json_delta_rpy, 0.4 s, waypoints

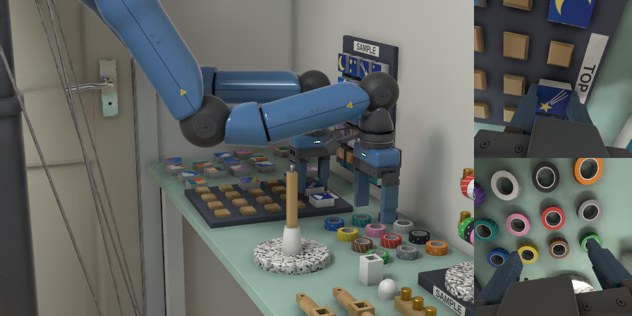R 549 -362 77, 0 0 -100, 0 -100 0, 94. L 548 -77 39, 0 0 -100, 100 -4 0, 41. Base. Camera -149 -1628 568, 31 91 -26, 95 -32 -1

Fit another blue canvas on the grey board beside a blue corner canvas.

{"right": {"position": {"x": -0.4, "y": 0.0, "z": -0.7}}, "left": {"position": {"x": 0.0, "y": 0.0, "z": -10.0}, "rotation": {"roll": 0.0, "pitch": -0.1, "yaw": 0.0}, "grip": 0.33}, "base": {"forward": -0.2, "left": -0.3, "turn_left": 0.0}}
